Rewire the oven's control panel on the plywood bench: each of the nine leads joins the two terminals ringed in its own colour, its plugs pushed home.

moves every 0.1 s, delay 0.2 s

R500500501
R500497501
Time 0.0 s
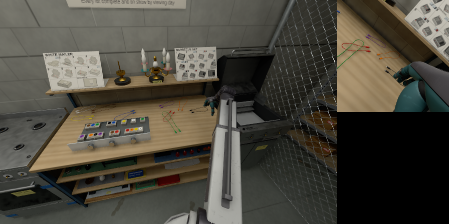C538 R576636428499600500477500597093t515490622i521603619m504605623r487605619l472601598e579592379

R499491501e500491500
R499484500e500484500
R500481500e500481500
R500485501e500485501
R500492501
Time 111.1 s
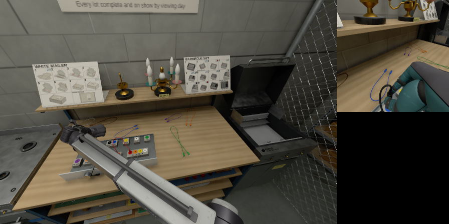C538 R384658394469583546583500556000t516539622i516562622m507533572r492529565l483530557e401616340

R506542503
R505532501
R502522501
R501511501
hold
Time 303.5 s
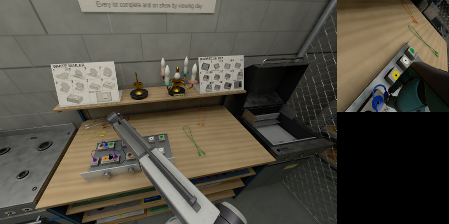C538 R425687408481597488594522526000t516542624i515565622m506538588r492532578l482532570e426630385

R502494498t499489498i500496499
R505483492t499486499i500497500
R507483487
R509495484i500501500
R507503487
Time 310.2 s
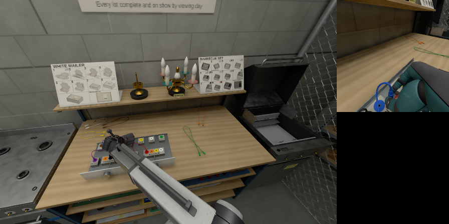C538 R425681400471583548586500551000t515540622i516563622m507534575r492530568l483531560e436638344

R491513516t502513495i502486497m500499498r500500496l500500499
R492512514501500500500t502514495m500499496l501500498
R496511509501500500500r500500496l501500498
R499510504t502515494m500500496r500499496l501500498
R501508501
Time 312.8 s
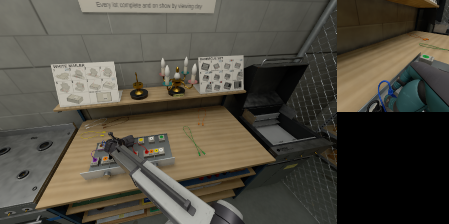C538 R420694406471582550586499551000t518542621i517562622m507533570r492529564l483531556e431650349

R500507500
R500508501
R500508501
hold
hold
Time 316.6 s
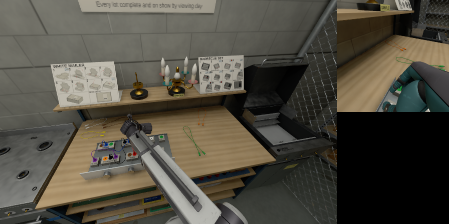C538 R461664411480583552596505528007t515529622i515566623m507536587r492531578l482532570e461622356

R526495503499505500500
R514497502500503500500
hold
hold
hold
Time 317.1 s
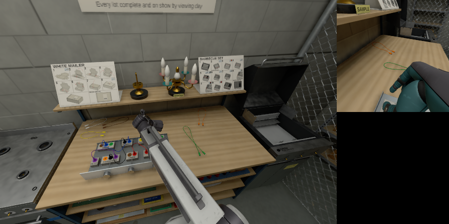C538 R478661412485584552598508517007t515529622i515566623m507536587r492531578l482532570e473620358

hold
hold
R501501501
hold
hold
hold
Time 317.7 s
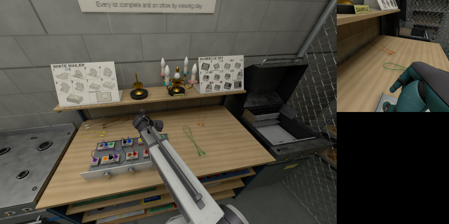C538 R478661412485584552598507516007t515529622i515566623m507536587r492531578l482532570e473620358

B500497500
B500488500
B499476500
R503500502 B499464500
B498454499
B498445499
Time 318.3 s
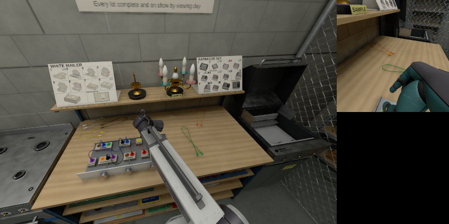C538 R477661415485584552598507516007t515529622i515566623m507536587r492531578l482532570e470619360

B498439500
B498436500
B498437499
B498439499
B498444500
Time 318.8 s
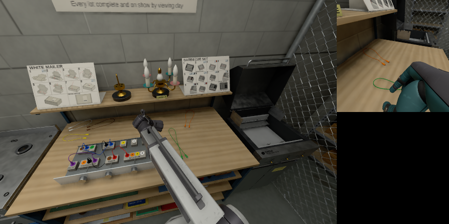C538 R487660414485584552598507517007t515529622i515566623m507536587r492531578l482532570e481619360

B498452500
B499462500
B499473500
B499486500
hold
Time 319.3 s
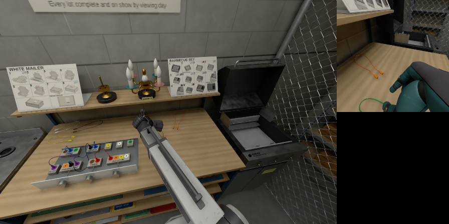C538 R478661412485584552598508517007t515529622i515566623m507536587r492531578l482532570e471619358

hold
hold
hold
R504501501
R513504497499502500500
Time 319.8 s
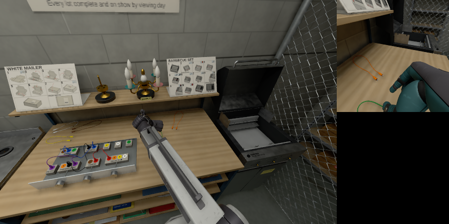C538 R478660411485584552598507516007t515529622i515566623m507536587r492531578l482532570e473618356

R524509494497504500500
R537517497494507499500
R546523503492509499500
R546525514492510499500
R543526525491511499500
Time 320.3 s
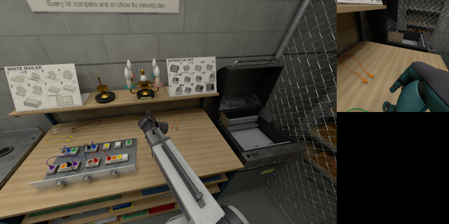C538 R490665409489587548599507509007t515529622i515566623m507536587r492531578l482532570e479621357

R537527535491511499500
R532525541492510499500
R528524545493509500500
R523523547494508500500
R517523543496506500500
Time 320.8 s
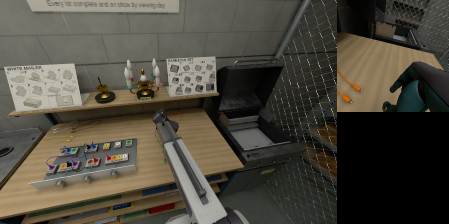C538 R511680424498593535599506489007t515529622i515566623m507536587r492531578l482532570e491630380

R512522535497504500500
R506520520
R503518508500501500500
R501511501
hold
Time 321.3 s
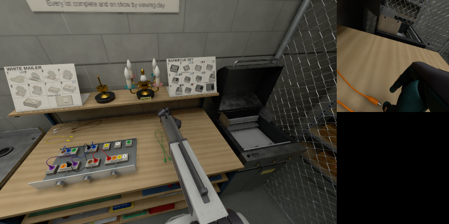C538 R518693441501596529598505480007t515529622i515566623m507536587r492531578l482532570e496641405

hold
hold
hold
R500506508
R501512515
R501515518500501500500
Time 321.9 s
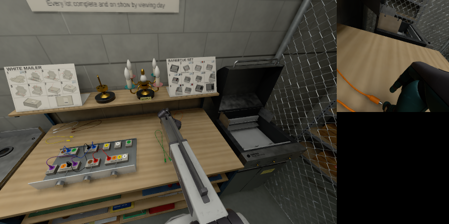C538 R518694442501595530598505480007t515529622i515566623m507536587r492531578l482532570e496642406

R501514517
R500512511
R500511504
R500508500
R500506500
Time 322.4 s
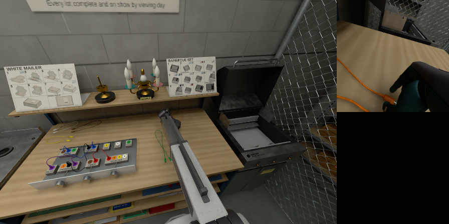C538 R518700449501595530598505479007t515529622i515566623m507536587r492531578l482532570e495648413

R500504500
R501503500
hold
R500502501500500500500
hold
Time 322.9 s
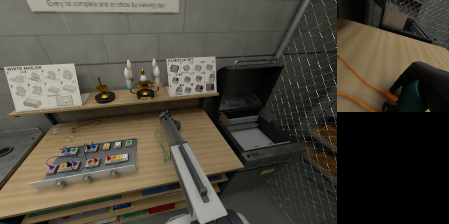C538 R518703449501595530598505479006t515529622i515566623m507536587r492531578l482532570e495650413

hold
R500502500500500500500t500501501i500498500
Rt500504500i501495499
hold
R501502501t499505500
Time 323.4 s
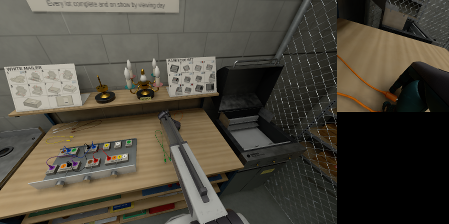C538 R518703449502595530598505479005t516530622i516564623m507536587r492531578l482532570e495650413

Ri499502500
Rt499505500i499504501
Rt499506500
Rt499506499
Rt499507499i500498500
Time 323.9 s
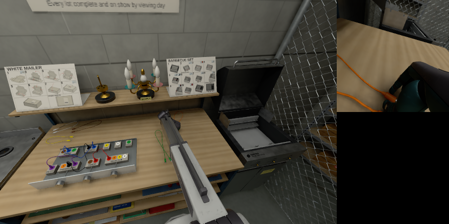C538 R518703449501595530598505479003t516532623i515565623m507536587r492531578l482532570e495650413

Rt499507499i500496499
Ri501495499
Rt499505499
Rt499506499i500502500
Rt499504498i499504501r500500499
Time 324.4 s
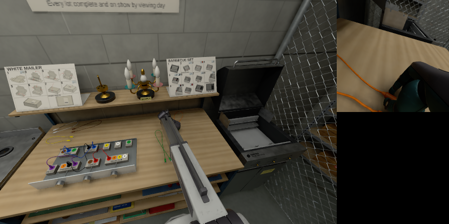C538 R518703449501595530598505479000t516537623i516561622m507536587r492531578l482532570e495650413

Rt500508497i500499500m500499497r500499497l501500498
Rt500512495i501492499m500498496r500499496l502499496
Rm500498496r500499496
R501500501t500511496i501491498m500498496r500499496l502499496
R501498501t500512496i501490498m500498496r500499496l501499496
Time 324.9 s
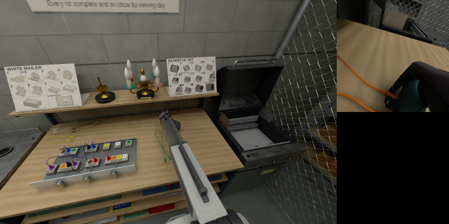C538 R518703449502595530598505479000t516541621i516563622m507536585r492530576l483532568e495650413

R501496501t500511496i501492498m500498496r500499496l501499496
R500493501t500507498i501496499m500498496r500499496l501499496
R500492500t500506499i500497500m500498496r500499496l500500498
R500492500m500499496r500500496
R501495500m500499496
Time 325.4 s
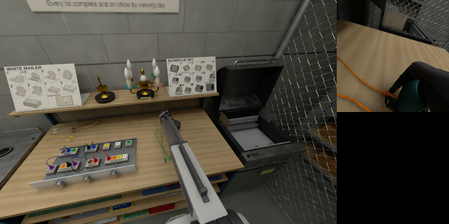C538 R518701449502595530598505479000t516541622i516563622m506534581r492529570l484530561e495648413

Rt500506498i501495499m500499496l500501501
hold
R500500501
R500498501
R502489503500496501500
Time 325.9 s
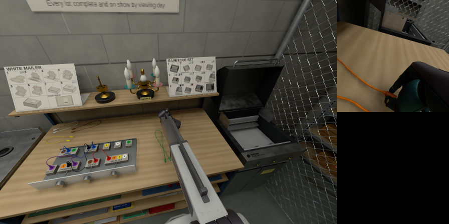C538 R518700449502595530598505479000t516541622i516563622m506534578r492529569l483531561e495647413

R505480506501491503500
R508477508501484505500
R512479509501477505500
R514484507502474504500t500507497i500494499
R515491503502474502500t501509497i501493499m501499497r500500498
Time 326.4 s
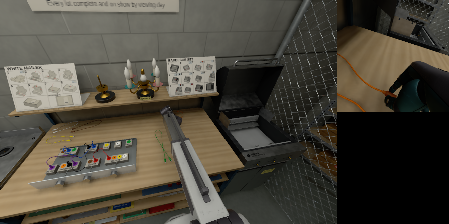C538 R520690452489595530599511502000t516541622i516563622m506534578r492529569l483531561e503638409

R515500499502473500500t501510496i501492498m501499496r500500497l501500499
R517507495502473498500t501510496i501490498r500500496l501500498
R521516487502473496500t501512495i502489497m500499496l501500498
R526522479501475496500t501513495i502488497m500499496r500500496l501500498
R531522469501482496500m500499496
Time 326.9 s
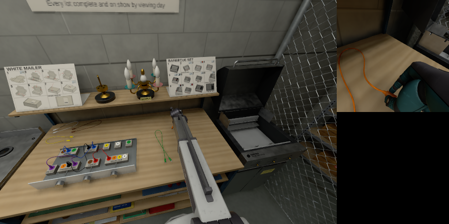C538 R528691450476594524586509549000t516542622i516563622m507534575r492529566l483531559e520639397

R534519462501489497500m500499496
R533514461
R529509466500499500500
R521510476
R513511486
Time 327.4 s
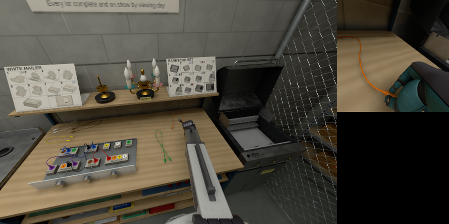C538 R543700433476595521576505565000t516542622i516563622m507533572r492529565l483531557e535646380

R506508495
R502503499t501509496i501492498m500500498
Rt500506497i500496499m501500500l500500502
Rt500507497i500494499m500500502r499501500
Rt500504498i500496499m500500502
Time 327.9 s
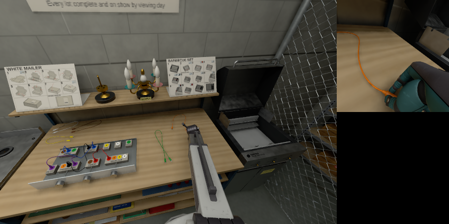C538 R548703428476595521576505565000t517542622i516563622m507533571r492529564l483531557e541649373

Rt500501500i500498500m499500500r499500500l501500500
Rt500499500i500499500m500500499r500499499l501500499
Ri500501500
Rt500499500
Ri500502500
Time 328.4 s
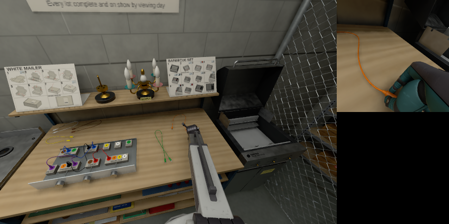C538 R548703428476595521576505565000t517541622i515564623m507533572r492529565l483531557e540649373

Rt500497500i500503500
Rt500496500i500504500
Ri500502500
hold
Rt501500500
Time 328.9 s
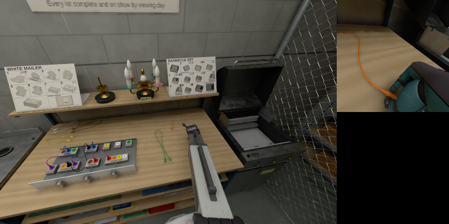C538 R548703428476595521576505565000t517537622i516567623m507533572r492528565l483531557e540649373

Rt500501500i500500499
R500498501
R500486502499499499500
R500475503497498496500t499497500i500502501m500501503r500500503l500500505
R501476508489497488500t499493500m499502510
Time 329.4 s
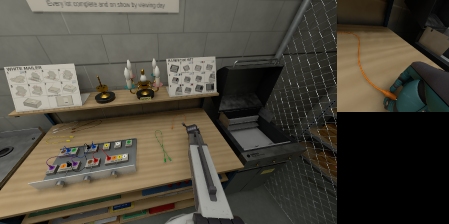C538 R548702428476595520576505565000t517537622i516567622m507533572r492528565l483531557e540649373

R502485514482496480500t499492500m500501507r499502509l500501509
R502492515478495476500t499494500m500500508l500501505
R502496511477496475500i499499500m500501506r499501504
R500497507476499475500i499498500r500501503l500501502
R499498505476500475500m499502505r500501503l500501502
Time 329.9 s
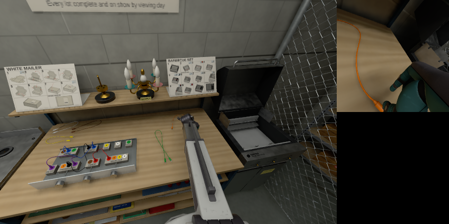C538 R550693431505600493572501570006t515530622i516569623m507534581r492530574l482531565e533639386

R496499503476501475500i500498500m500501503l500501503
R493500500477503475500i500498500m500501502r500501502l500501505
R490502498479504478500l500500504
R489504497482504481500r500500501
R491506496486503485500
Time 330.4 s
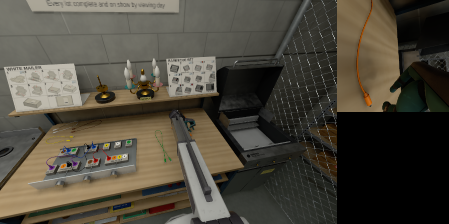C538 R550691431545576454573498568007t515529622i515567623m506536587r491531577l482532569e514645408

R493506497491502490500
R496504498495502495500
R498501500498501498500
hold
hold
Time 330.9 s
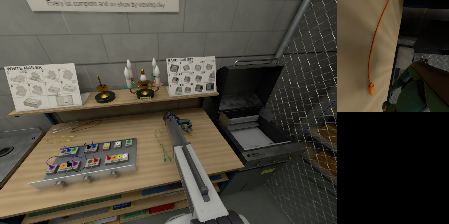C538 R547693429556556439576496565006t515529622i515566623m506536587r491531578l482532570e504657416

R501508501500497501500
R501516502500495501500
R501519502500494500500
R501518502500495500500
R501515501501497501500
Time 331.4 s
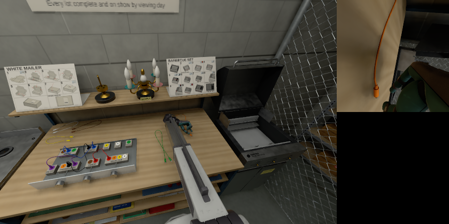C538 R547698429560555442571496570007t515529622i515566623m506536587r491531578l482532570e503662414

R501512500
R501508500500499500500
R501506501
R500505501
R500504501
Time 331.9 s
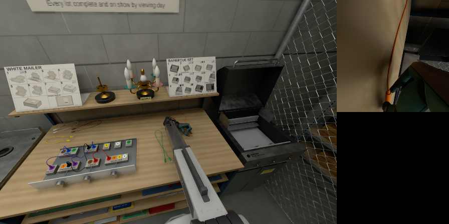C538 R547704430561556444569496572007t515529622i515566623m506536587r491531578l482532570e503666413

R501503500
hold
R501502500t504499500
Rt505499501
Rt504501501i500498500
Rt504504500i501495499
Rt503505500
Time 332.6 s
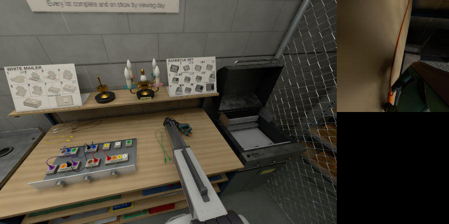C538 R547705430561556444569496572006t512529622i515566623m506536587r491531578l482532570e503667413

Rt503506500
Ri500502500
Rt503505500
Rt503505500i499503501
Rt503506500i499503501
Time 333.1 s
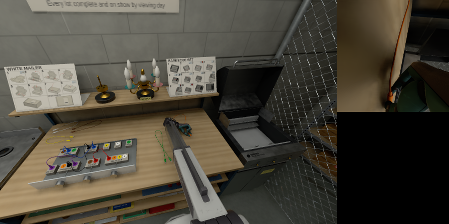C538 R547705430561556444569496572001t512533622i516563622m506536587r491531578l482532570e503667413

Rt503506500
Rt503507500i500498500
Rt504507499i501496499
Rt504507499i501495499
Ri501497500
